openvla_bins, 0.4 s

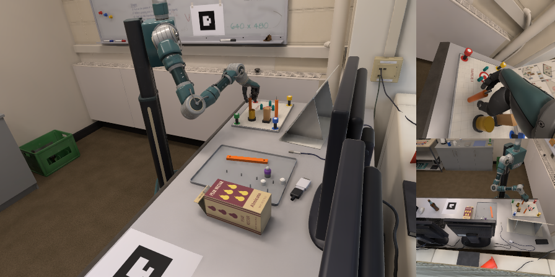R 237 -221 1522, 11 86 50, 80 -37 46, 29, tips 16 24 125, 24 68 125, 6 68 125, -10 42 59, -22 41 53. Base. Camera 1420, -10 -87 -49

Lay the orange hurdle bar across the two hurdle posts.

119 76 81 128 123 125 111 127 128 128 127 128 128 128 128 128 128 127 132 128 127 132 128 128 128
